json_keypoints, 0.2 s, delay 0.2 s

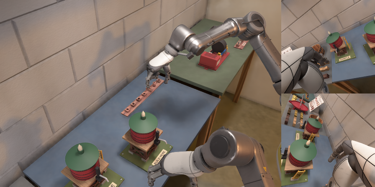R 692 -150 321, 1 2 -100, 84 55 2, 46, tips 12 8 134, 16 94 135, 7 47 80, -11 44 71. L 556 302 330, 0 0 -100, -100 0 0, 104, tips 9 10 133, 25 -112 135, 6 -113 135, -11 -113 131. Base. Camera 558 683 969, 19 -74 -64, -97 -24 -1
{"right": {"points": [691.0, -152.5, 441.0, 664.6, -168.1, 320.3, 719.9, -131.8, 321.7], "thumb": [11.6, 7.8, 133.9], "index": [16.1, 93.5, 135.1], "middle": [7.0, 46.9, 80.4], "ring": [-10.9, 43.6, 71.5]}, "left": {"points": [556.3, 301.6, 450.3, 494.2, 301.6, 330.4, 617.9, 301.8, 330.1], "thumb": [8.8, 9.9, 133.1], "index": [24.9, -112.4, 134.9], "middle": [6.5, -112.6, 135.3], "ring": [-11.3, -113.2, 131.3]}, "base": [0.0, 0.0, 0.000]}

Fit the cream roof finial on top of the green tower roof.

{"done": true}
